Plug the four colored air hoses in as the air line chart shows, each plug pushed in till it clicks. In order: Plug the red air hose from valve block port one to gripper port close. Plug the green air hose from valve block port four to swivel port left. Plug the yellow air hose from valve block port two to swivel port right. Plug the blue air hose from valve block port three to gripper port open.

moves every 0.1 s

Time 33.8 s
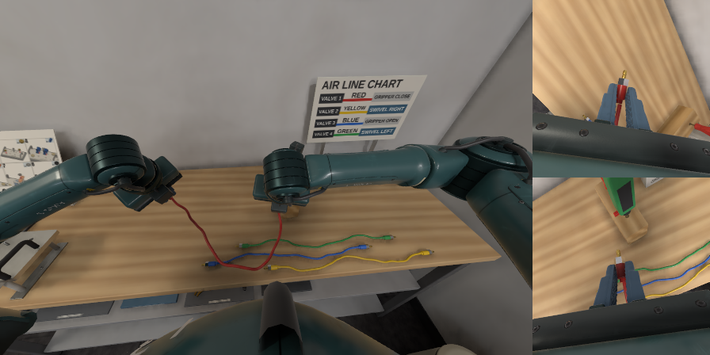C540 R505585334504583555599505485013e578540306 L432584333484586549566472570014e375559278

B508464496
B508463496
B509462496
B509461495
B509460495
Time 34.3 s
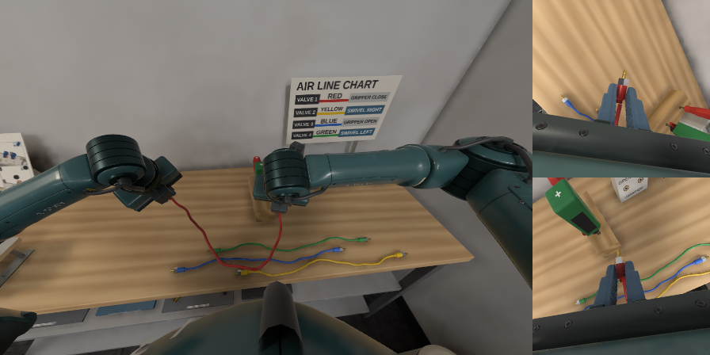C540 R505585334504583555599505485013e578540306 L432584333484586549566472570014e375559278

B508461496
B508462496
B508462496
B509463496
B508464496
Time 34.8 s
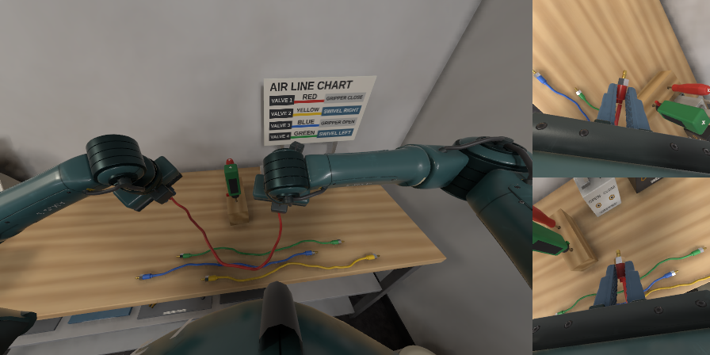C540 R505585334504583555599505485013e578540306 L432584333484586549566472570014e375559278

B508465496
B507467496
B507469496
B506471496
B506473497
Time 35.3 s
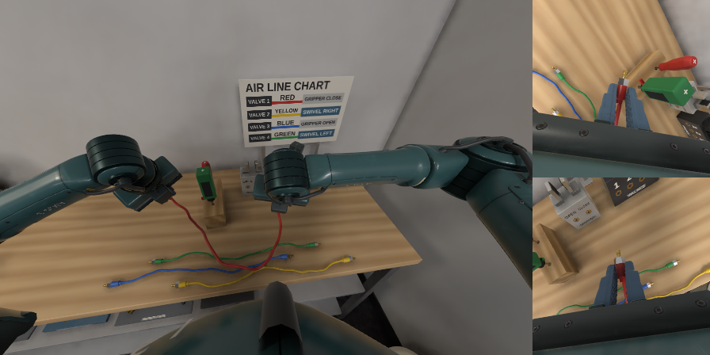C540 R505585334504583555599506485013e578540306 L432584333484586549566472570014e375559278

B506475497
B505478498
B504481498
B504484498
B503486498
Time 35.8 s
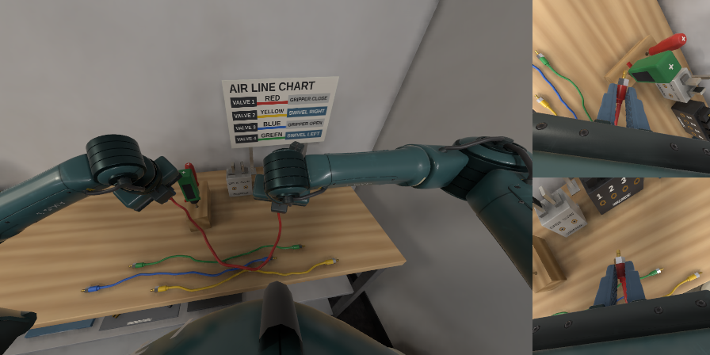C540 R505585334504583555599506485013e578540306 L432584333484586549565472570014e375559278

B502489499
B502493499
B501496500
hold
hold
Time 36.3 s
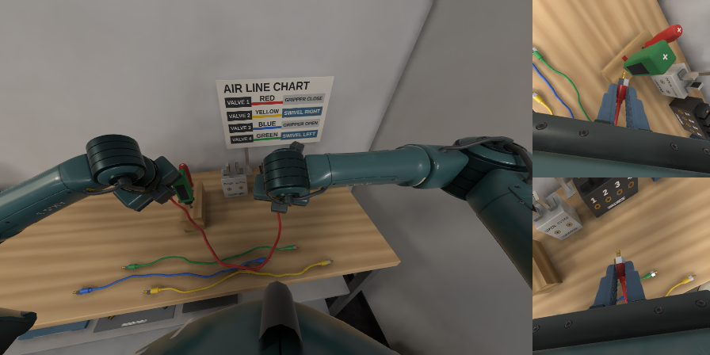C540 R505585334504583555599505485013e578540306 L432584333484586549565472570014e375559278

hold
R499503499 L506503501500501500500
R499506498500499501500 L514507502500502500500
R498512497501498503500 L527513504500503500500e516509519
R498516496502498504500 L537517505501504500500e521507525
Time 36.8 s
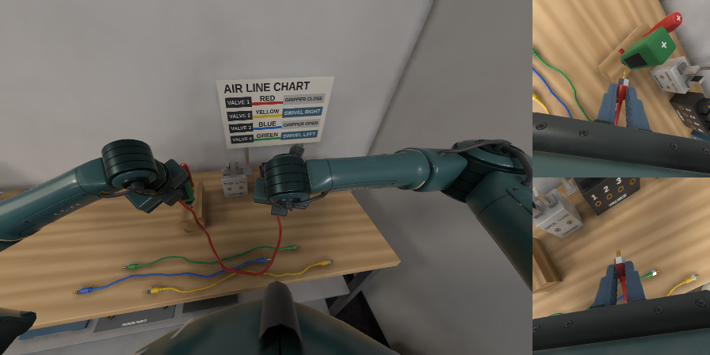C540 R505588333502583556599507486013e579542306 L438587334485586549567472569014e379562282

R499519496502498505500 L543521504501506501500e525504528
R500521497501497505500 L545524503501507500500e525503526
R502522500502497505500 L545526502502507500500e527505524
R504522503502496506500 L543527501502508500500
R506523508502496507500 L542529502501510500500
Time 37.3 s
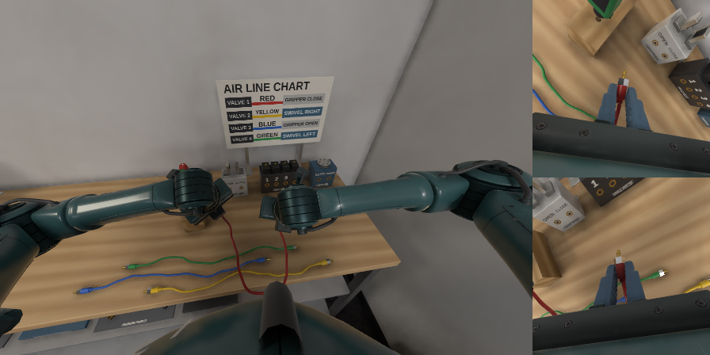C540 R505599333491580559598517492013e585550302 L462600336491584553576472559014e393565296

R506524514503496508500 L539530505501511500500
R505524523503496508500 L533529512502512501500
R503522531503495508500 L526526519502513501500
R499519538503496508500 L516521528502513500500
R494516542503496507500 L507516536502512500500
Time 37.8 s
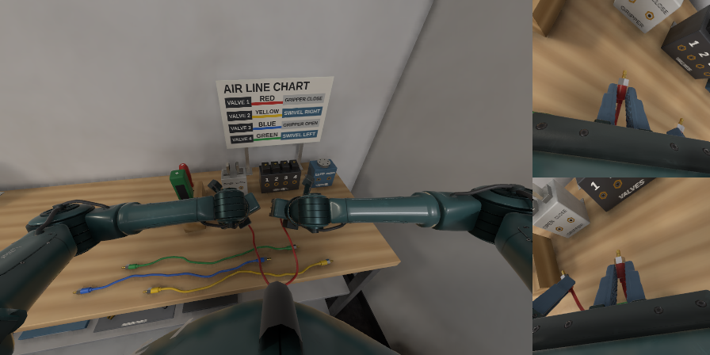C540 R507612347475575561595531501013e593557297 L478615344502583556588472539014e403571300

R489511544502496506500 L499509542502510500500
R486508543502497506500 L494505544501509500500
R485507540502498505500 L491503542501509500500
R485509535502497505500 L491505539502508500500
R488512527502497505500 L493509530502508500500
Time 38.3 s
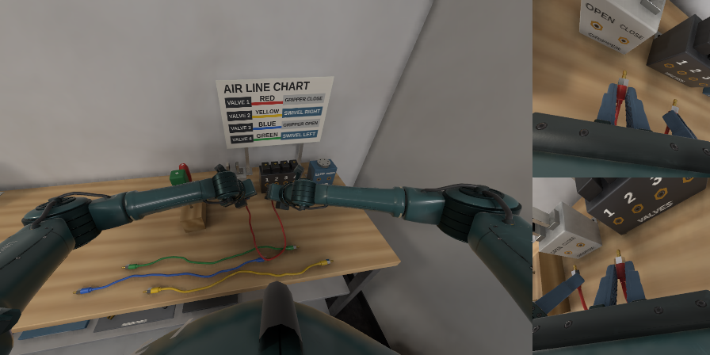C540 R501617369464569562591540509013e584560300 L476620366511581557593472523014e403568301

R492514518502497505500 L496514520501507500500
R495512510502498504500 L498513511501505500500
R497508505501499503500 L499508505501503500500
L499504502
R499501500
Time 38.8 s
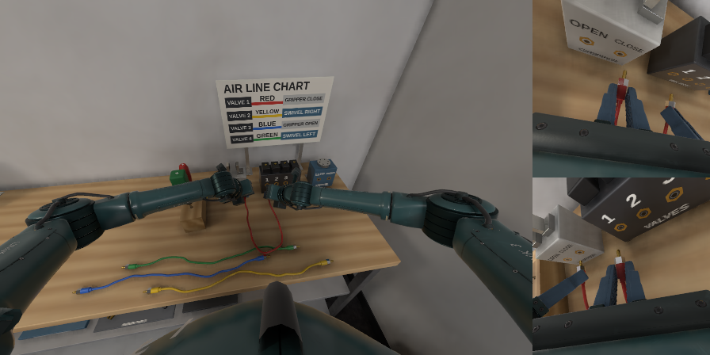C540 R498623374457565562588545513013e581564300 L475625372516580557595472514014e403569301

hold
hold
hold
hold
L500499500
R499499500
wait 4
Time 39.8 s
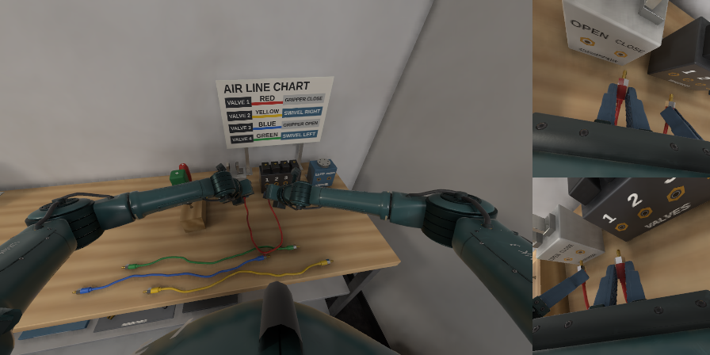C540 R498623374457565562588545513013e581564300 L475625372516580557595472514014e403569301

R501501505 L497501502
R502503510 L494503506
R502504514 L492504510
R502504517 L492503512
R501503517 L494502514
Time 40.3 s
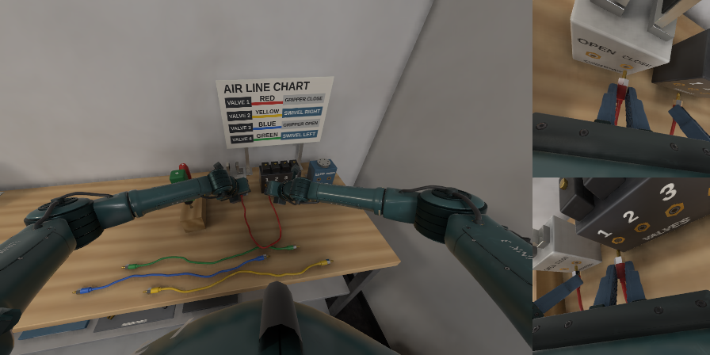C540 R499624381457565562588546513013e578563302 L472627377515581557595472514014e403568301

R499501516 L497501514
R498500515 L498500514
R498500514 L496500515
R498499514 L496500515
R498498512 L496500514
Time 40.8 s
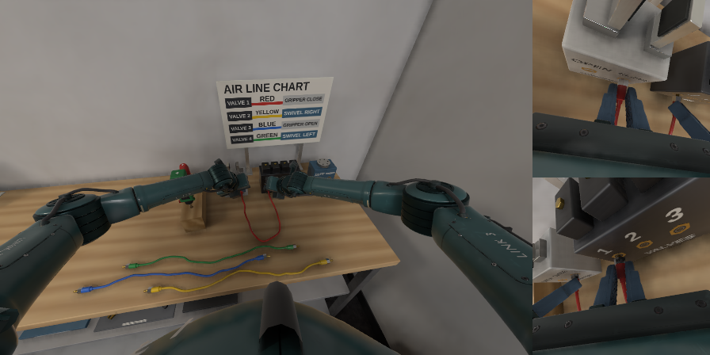C540 R498625388458566562588545512013e571561306 L471627382516581556595472514014e406568304

L496500513
hold
hold
hold
R498498510
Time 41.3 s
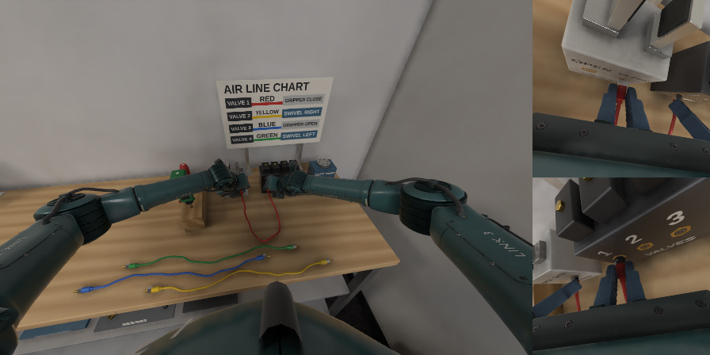C540 R498625388458567562588545512013e570561306 L471627382516582555595472514014e406567304

R498498512
R498498511
hold
hold
R499499504 L498500505
R500498498 L499500499
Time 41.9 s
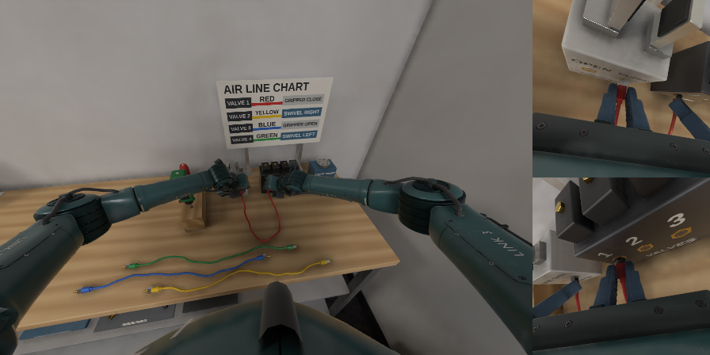C540 R498625388458566562588545512013e570561305 L471627381516581556595472514014e406568304

R500498497 L499500497
hold
R500498498
hold
R500498498500500500515 L499499498500500501515
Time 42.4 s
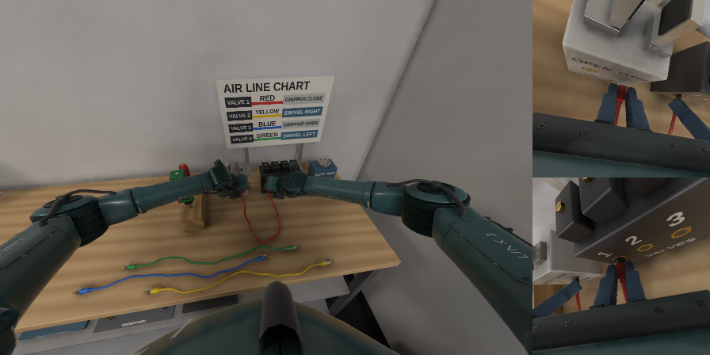C540 R498625387457566562588545512013e572561304 L472627380516580557595471513014e405568302

R500498497500500500509 L499499497500500501508
L499499498
hold
R501500500 L500500500
R502495498 L500495498
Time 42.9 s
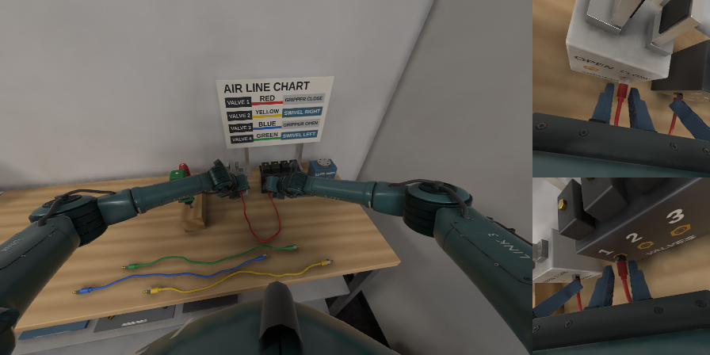C540 R498624386457566562588545512022e572561304 L471626380515581557595472513022e405568302

R503489496500500500506 L499489495500499500506
R506482495500501500500 L495480490
R508477495499503500500e514485500 L490474484499497500500
R511478498498506499500 L482475475498494500500
R511482502496509498500 L474479467498491500500
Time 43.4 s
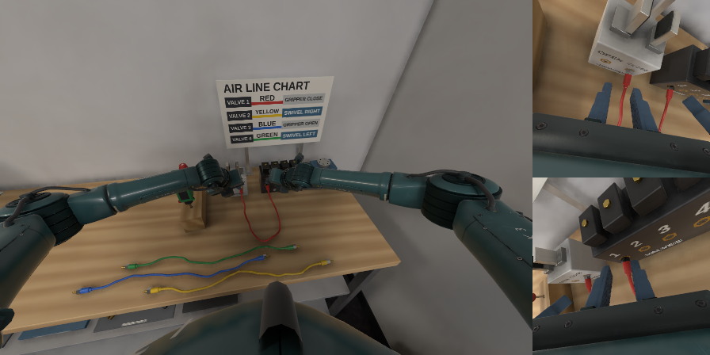C540 R503614385462567564589545505028e578555304 L465615370512581557594472520028e397563300

R512485504495511497500 L468482464498488500500
R510487503495512497500 L465484463497487501500
R511488501495513497500 L462486463496486501500
R511489498495514497500 L460488464496485501500
R510491495495514497500 L459491466497485501500
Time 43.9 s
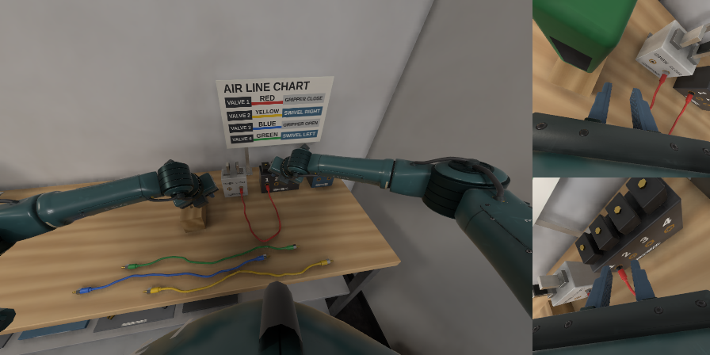C540 R509607385481575564589540480028e577550305 L445606351497584554586475545028e382558288

R509493491495514497500 L458492467497485501500
R509494488495514497500 L458495468496484500500
R508495486494514497500 L458496470496483500500
R507498483494514497500 L459498473496483501500
R506499480495514496500 L460500475496483501500
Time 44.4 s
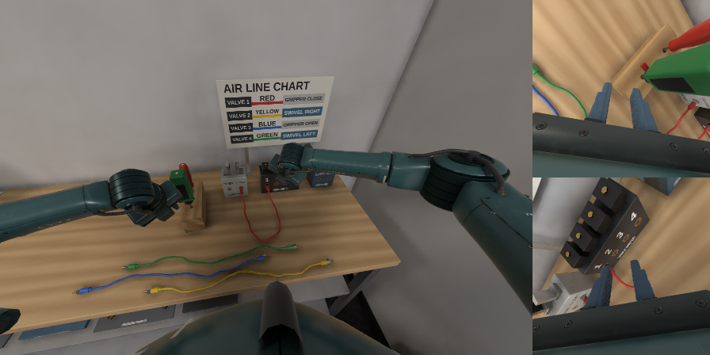C540 R513604377502581558582532453028e575547307 L423604335481587545568479570028e370551272

R505501477495514496500 L461502476496482501500
R504502475494514497500 L463503478496482501500
R504504473494514497500 L466505480496483501500
R503505472494514497500 L469506481496483501500
R502507471494514497500 L472508483496482501500
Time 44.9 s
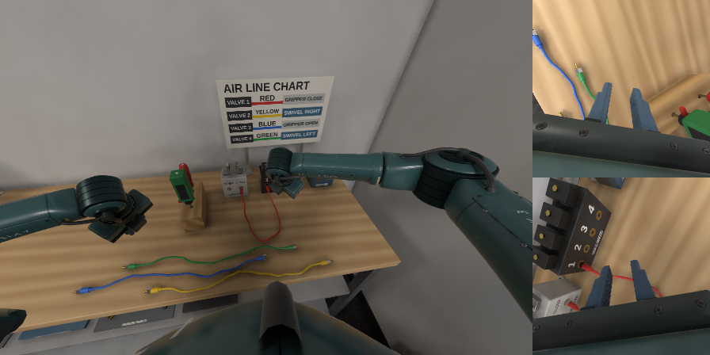C540 R515606362520586546568522430028e572546308 L404606324467589530542485590028e364546261

R501507469495513497500 L475509485496482500500
R501509469495513497500 L478511486496482500500
R501510468495513497500 L481512487496482501500
R499511468495513497500 L484513489496482501500
R499512467494513497500 L487514490496482501500
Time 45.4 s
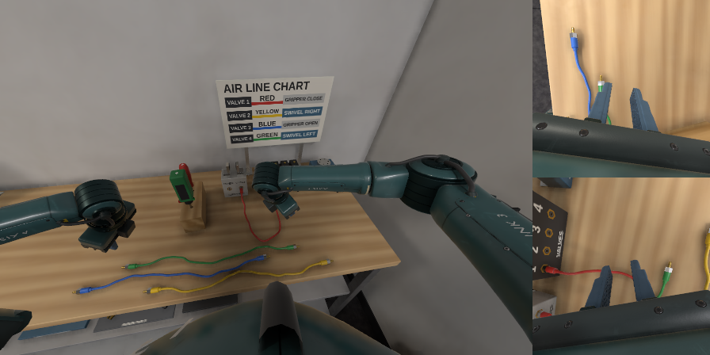C540 R515612345534589531549511413028e567550308 L393613317459591510509493599028e364546258

R499513468494513497500 L491515490496482501500
R498513468495512497500e490507500 L494515491496482500500
R497513469496512498500e488498502 L497516493496483500500
R497513472496511498500e487493503 L498515494497485501500
R498510479496508498500e489497502 L500512495498488501500
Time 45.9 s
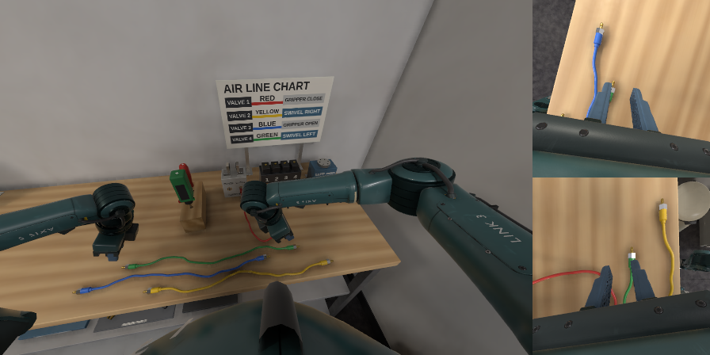C540 R514619329543589515529502404028e562551309 L390621313457590491478499597028e366550263

R499506487497505499500 L500507497499492500500
R500503493
R500501498500501500500 L500501500
L500500500500500500500
hold
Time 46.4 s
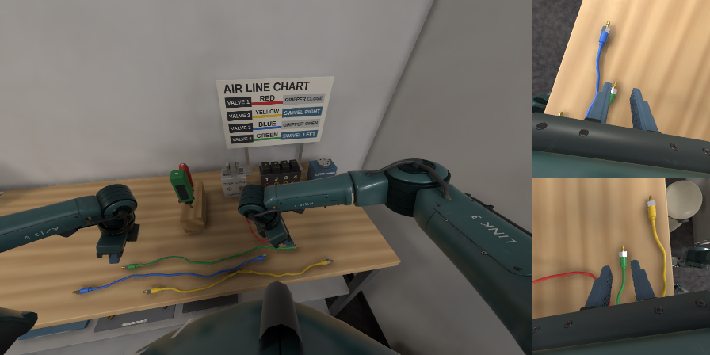C540 R513620326544589512526500403028e560552309 L390622312458590488473500596028e366551264

R501502500 L501501500
R503509501 L504508498500499500500
R505517501 L507517496
R506525502 L508525496500498500500
R505529502 L509529496500498500500
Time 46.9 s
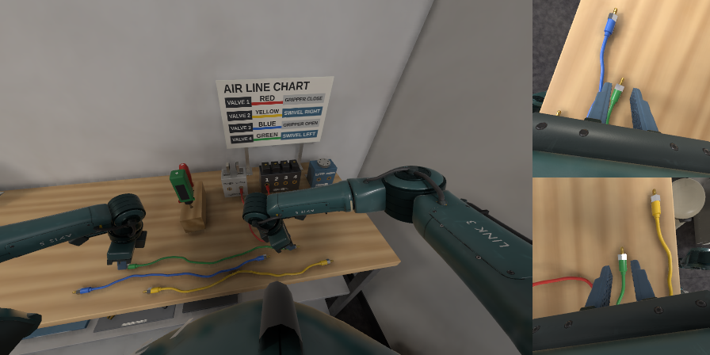C540 R516629327545589512526500403028e561555308 L393631310458590487470500595028e367554265

R503523501 L506523498
R501514500 L502515499500499500500
R500506500 L500507500
hold
hold
R500503499 L500502500
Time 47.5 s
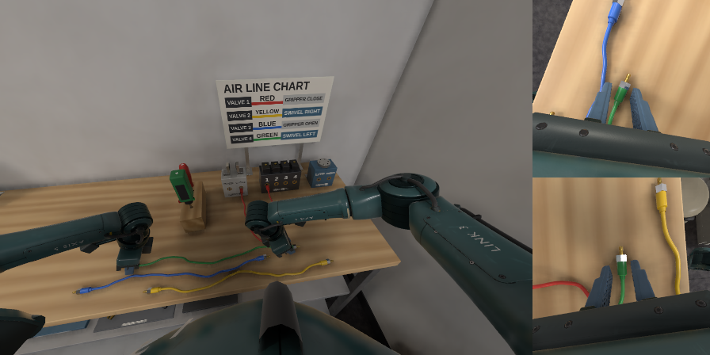C540 R516634327544589512526500403028e560559307 L394636310458590486469500595028e369558267

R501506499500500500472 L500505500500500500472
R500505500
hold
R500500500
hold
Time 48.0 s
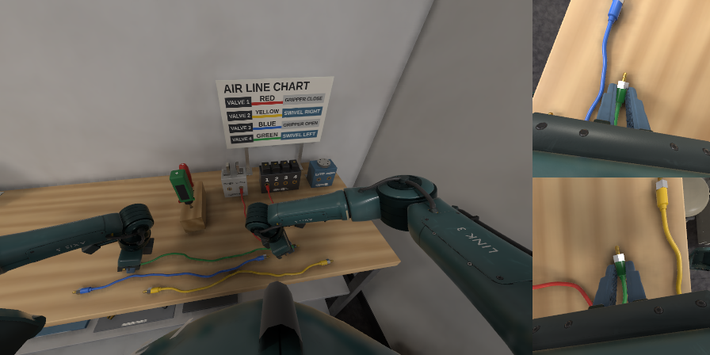C540 R516636327544589512526500403014e560560307 L394637310458590486469500595015e369558267

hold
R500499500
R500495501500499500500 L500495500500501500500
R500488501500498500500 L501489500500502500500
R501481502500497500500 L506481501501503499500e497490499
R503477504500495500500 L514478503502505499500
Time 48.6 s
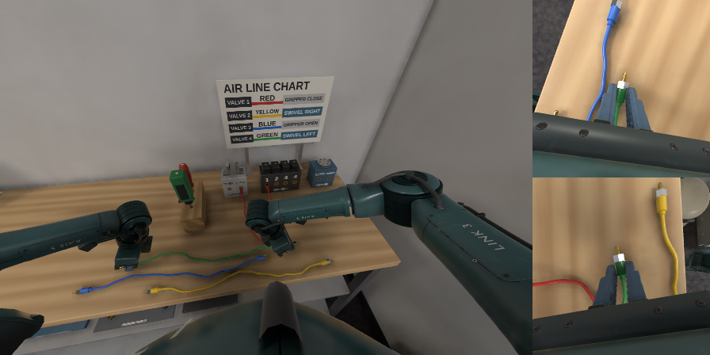C540 R516631327544589514529501404015e561557308 L396633310459590488472500596015e368556267

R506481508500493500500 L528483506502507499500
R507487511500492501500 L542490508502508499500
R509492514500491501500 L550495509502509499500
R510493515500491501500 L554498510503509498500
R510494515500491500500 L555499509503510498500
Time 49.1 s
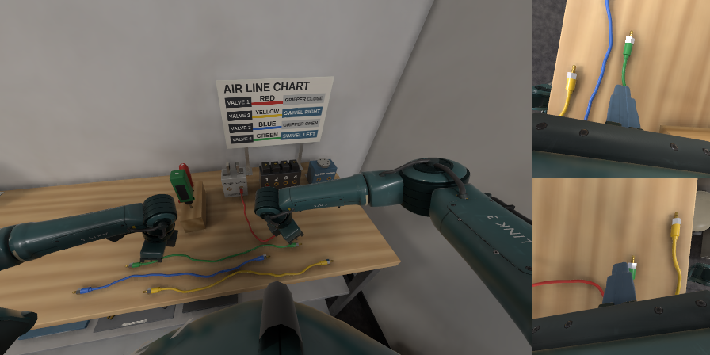C540 R520624333540589520543501410000e567550308 L418627314460592499487495599000e376562278

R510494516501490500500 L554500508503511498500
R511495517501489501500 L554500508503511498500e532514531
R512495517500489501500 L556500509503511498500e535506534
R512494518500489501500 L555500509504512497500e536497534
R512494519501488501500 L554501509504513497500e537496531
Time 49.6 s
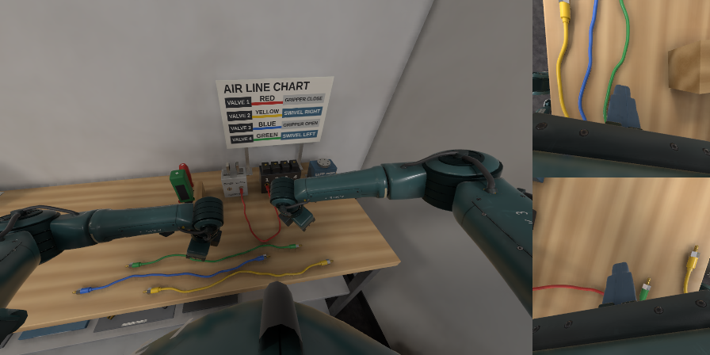C540 R527621343534590528560502420000e575546307 L448627319465593513508489599000e394567296

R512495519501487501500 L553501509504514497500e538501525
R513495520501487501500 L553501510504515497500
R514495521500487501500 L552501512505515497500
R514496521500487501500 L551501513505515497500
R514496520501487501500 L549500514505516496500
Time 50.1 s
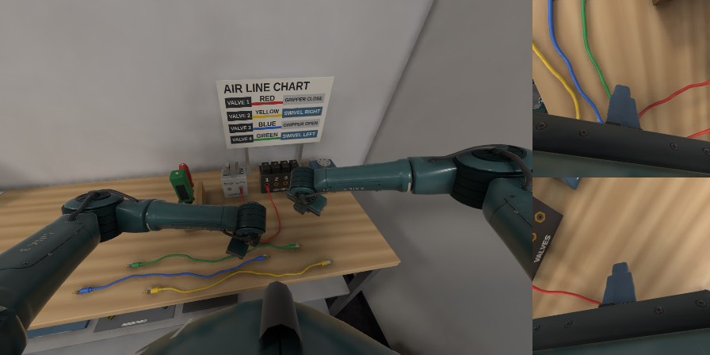C540 R534618354525590537578504438000e583542304 L477628325475592529534480592000e415569307

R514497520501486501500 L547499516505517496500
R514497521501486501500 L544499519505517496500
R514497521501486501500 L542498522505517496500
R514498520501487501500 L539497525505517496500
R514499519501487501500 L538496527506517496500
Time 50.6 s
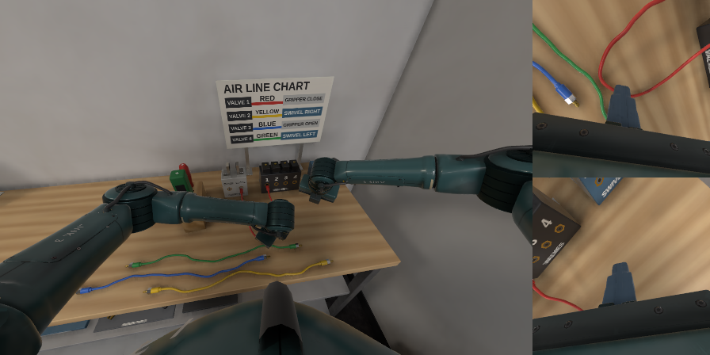C540 R542616365513589543591506460000e591540300 L501627335493590543559469574000e430567311

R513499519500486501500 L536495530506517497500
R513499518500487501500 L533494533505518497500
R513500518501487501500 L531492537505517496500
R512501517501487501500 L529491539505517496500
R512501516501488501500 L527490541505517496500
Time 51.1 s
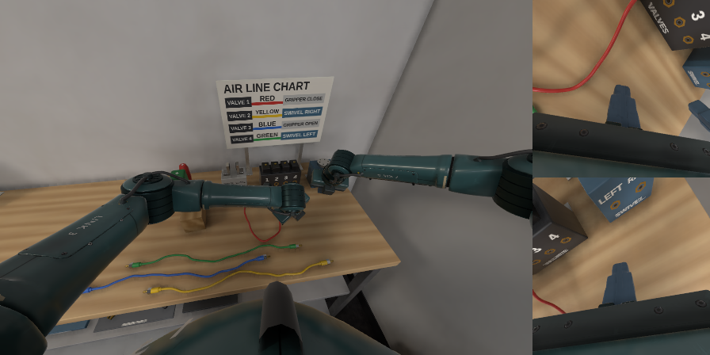C540 R549616375500589546598508484000e596541297 L519624354513585550578459548000e439562313

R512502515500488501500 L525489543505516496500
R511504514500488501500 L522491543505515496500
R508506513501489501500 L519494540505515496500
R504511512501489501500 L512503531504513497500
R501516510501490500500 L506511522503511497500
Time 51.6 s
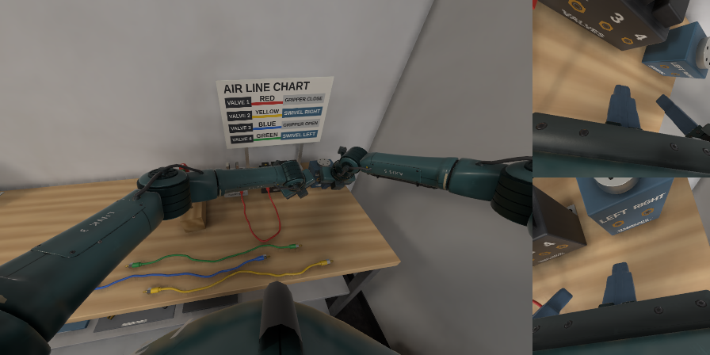C540 R554619382489589545599509506000e596545297 L531621375532580551585452521000e448560313

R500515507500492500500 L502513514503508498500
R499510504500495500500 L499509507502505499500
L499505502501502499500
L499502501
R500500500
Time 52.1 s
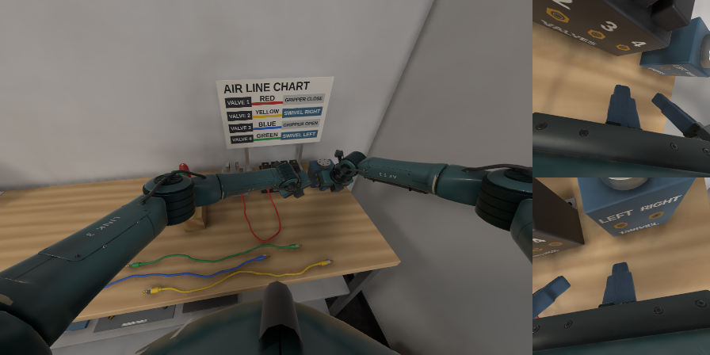C540 R554624384486588544599509514000e594548298 L532625379539577550585449512000e449563312

hold
hold
hold
R498499497500502500528 L493499497499498501528
R496497493500505500500 L485498494498495501500
R493495487500509499500 L474497490497492502500
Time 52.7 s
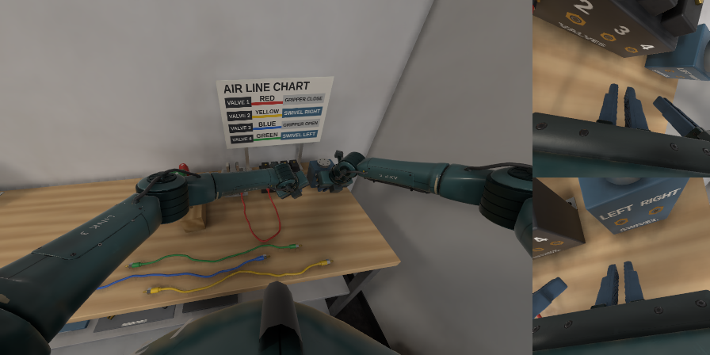C540 R553623382488588545599509509015e594547297 L527624377535579551585451518016e445562313

R490494482499513499500 L463496485496488503500
R489493479499515499500 L457495482496486504500
R489494478499516499500 L455495480496485504500
R489494479500516499500 L454496480495485504500
R488495479500516499500e493492505 L454496480495485504500
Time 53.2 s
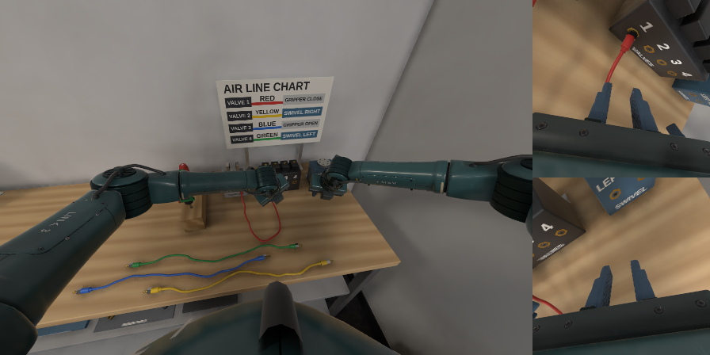C540 R547620371503589546598507481028e595543298 L503622367516585551580459544028e427559313

R488495479499516499500e492493505 L454497479495484504500e470498494
R488496480499516499500 L453498478495484504500e470500493
R488497479500516499500 L452499478495485504500
R487496480500516499500 L453497479495485504500
R487498480499516498500 L453498477494485504500
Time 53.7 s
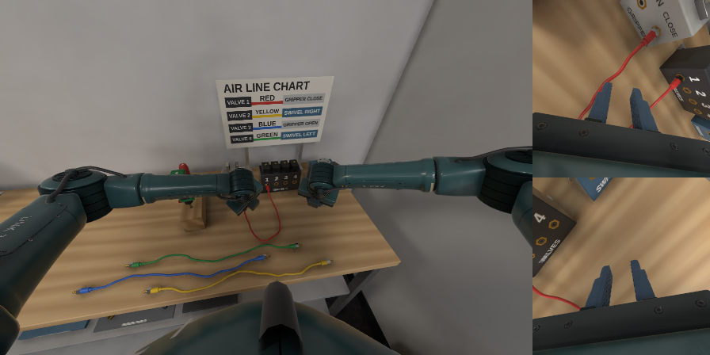C540 R540617360517589542588506452028e591541301 L478620355496589546566468568028e410557309

R488499480499516498500 L452498477495485504500
R487499480499515499500 L452499477495485504500
R487499480499515499500 L453500477495485504500
R487500480500516499500 L452501476495485504500
R487501481500515499500 L452501476495485504500
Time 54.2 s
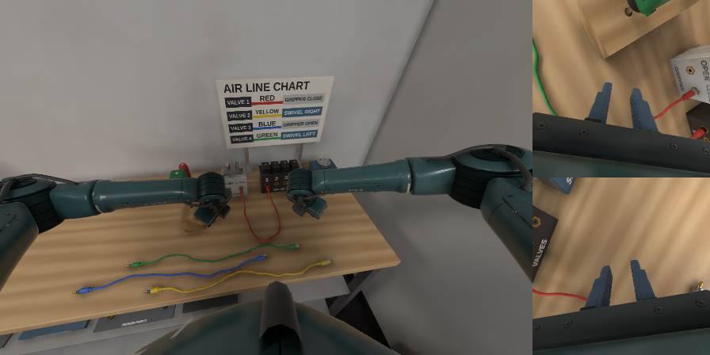C540 R532617349531589534570504428028e582542304 L451619343479591534547478586028e395555301

R487501481499515499500 L452501476494485504500
R487501482499515499500 L453501476494485504500
R487501482500515499500 L453501476495485504500
R487502482499515498500 L453501477496486504500
R487502482499515498500 L453502476496486504500
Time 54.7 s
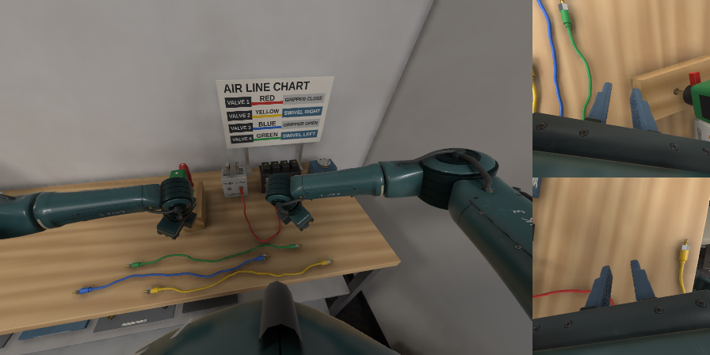C540 R525618339541588523547501412028e572546307 L425620330465592519522489597028e380553288

R486502483500515499500 L453503476495486504500
R486503483500515499500 L453503476495486504500
R486503483499515499500 L453503476496486504500
R487503484499514499500 L455503477496486503500
R488503485500513499500e483500502 L458503478496487503500
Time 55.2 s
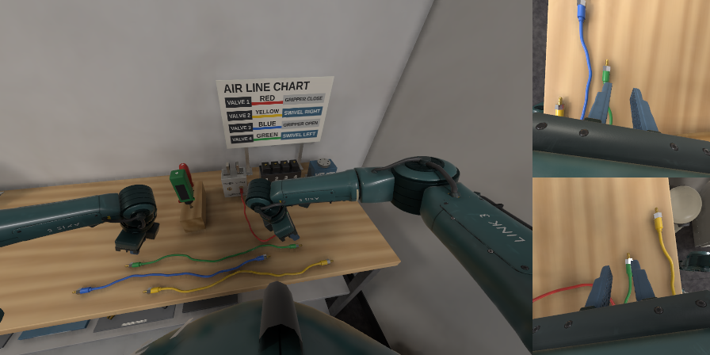C540 R518620330547588510520500402028e563550309 L400621317457590501496498600028e369549273

R491502489500510499500e487495502 L469502484497491503500
R494501493500506500500e493496501 L480502490498494502500
Re496497501 L491501495
R500500499500501500500
R500500500
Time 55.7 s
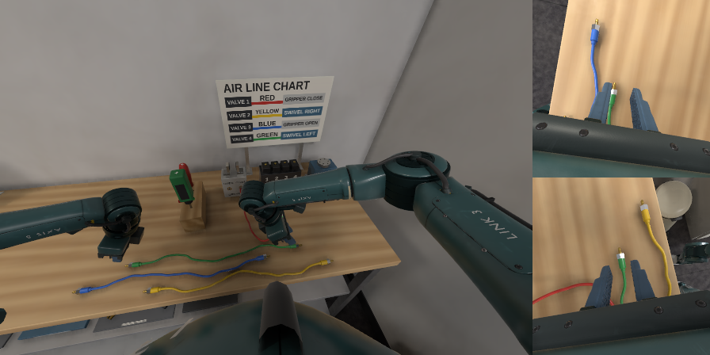C540 R516620327548587506512500401028e559548309 L392622313455589495489500599028e366547266

hold
R500502501 L500501500
R502509501 L503508499500499500500
R505517501500499500500 L507517497
R506525502 L509525496500499500500
